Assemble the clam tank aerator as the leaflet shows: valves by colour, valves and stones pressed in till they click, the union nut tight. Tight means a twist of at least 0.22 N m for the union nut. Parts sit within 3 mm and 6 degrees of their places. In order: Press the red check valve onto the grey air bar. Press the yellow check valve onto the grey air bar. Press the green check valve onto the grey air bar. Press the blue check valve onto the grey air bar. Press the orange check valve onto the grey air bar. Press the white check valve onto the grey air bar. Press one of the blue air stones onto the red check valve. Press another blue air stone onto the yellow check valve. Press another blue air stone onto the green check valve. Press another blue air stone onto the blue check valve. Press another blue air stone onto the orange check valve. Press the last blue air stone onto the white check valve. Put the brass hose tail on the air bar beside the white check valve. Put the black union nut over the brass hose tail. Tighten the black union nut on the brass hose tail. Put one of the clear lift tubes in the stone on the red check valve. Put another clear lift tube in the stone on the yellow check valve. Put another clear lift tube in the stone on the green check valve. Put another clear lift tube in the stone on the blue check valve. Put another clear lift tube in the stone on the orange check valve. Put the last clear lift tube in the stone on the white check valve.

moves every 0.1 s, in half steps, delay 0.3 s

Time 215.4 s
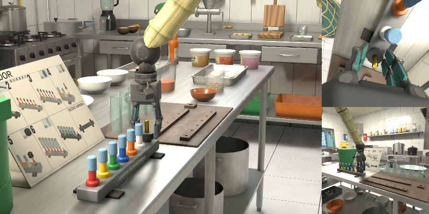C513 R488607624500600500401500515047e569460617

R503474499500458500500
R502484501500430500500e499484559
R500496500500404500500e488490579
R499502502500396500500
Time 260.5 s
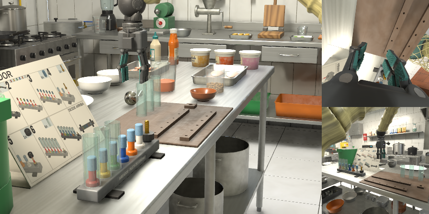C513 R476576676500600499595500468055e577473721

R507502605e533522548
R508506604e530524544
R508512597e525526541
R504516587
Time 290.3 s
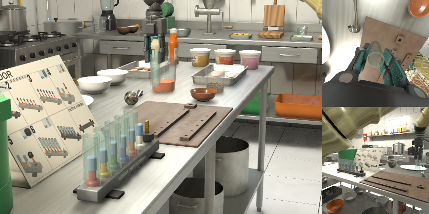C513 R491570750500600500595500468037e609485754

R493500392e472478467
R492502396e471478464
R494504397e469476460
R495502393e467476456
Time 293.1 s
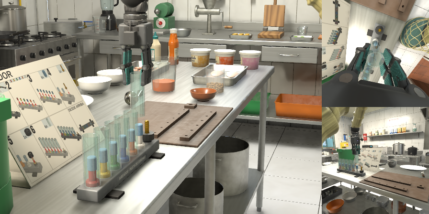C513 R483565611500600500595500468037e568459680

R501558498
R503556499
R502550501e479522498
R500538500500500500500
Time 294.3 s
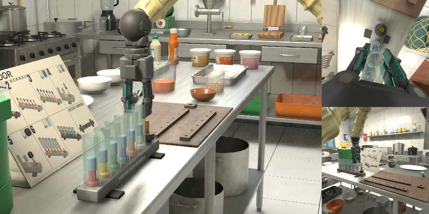C513 R483588610501600500595499468037e560467677

hold
R500506500500500500515
hold
R500504500
R501496498
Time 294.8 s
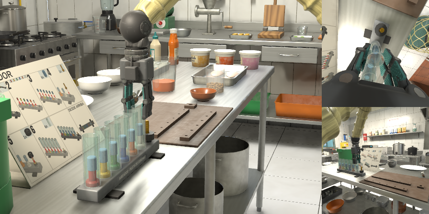C513 R483588610500600500595499468037e560467677

R501494498
R501492498
R500488500
R500474500
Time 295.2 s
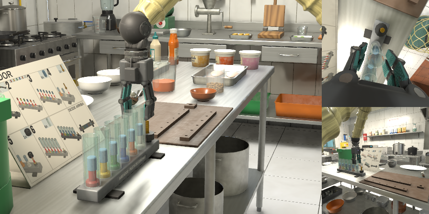C513 R483588610501600500595499468052e560467677

R502458501500500500540
R506438499500500500540
R514426500500500500540e530472516
R532430502500500500540e539468521
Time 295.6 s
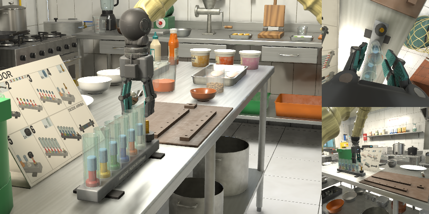C513 R483585610501600500595499468052e561466677

R548446503501500498520e542466521
R547466502
R533482501
R516494501
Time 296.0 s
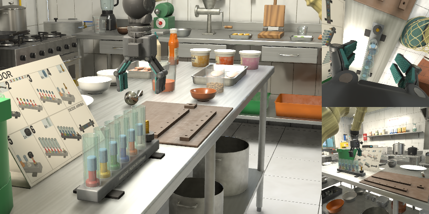C513 R486571610500600500595500468106e568459681

hold
hold
hold
hold
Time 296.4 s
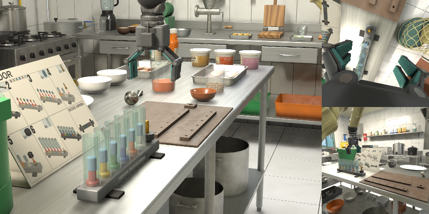C513 R494566611500600500595500468112e574455683

hold
hold
R500502500
hold
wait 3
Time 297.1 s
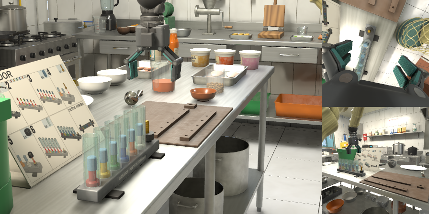C513 R494566611501600500595499468112e574455683

hold
hold
hold
hold
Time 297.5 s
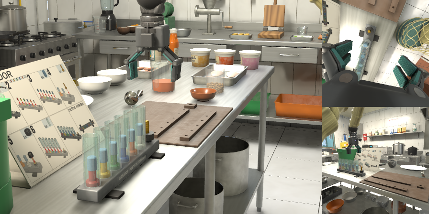C513 R494566611501600500595499468112e574455683

hold
hold
hold
hold
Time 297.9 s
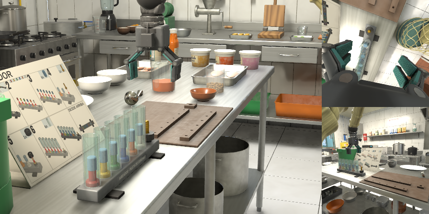C513 R494566611501600500595499468112e574455683

done
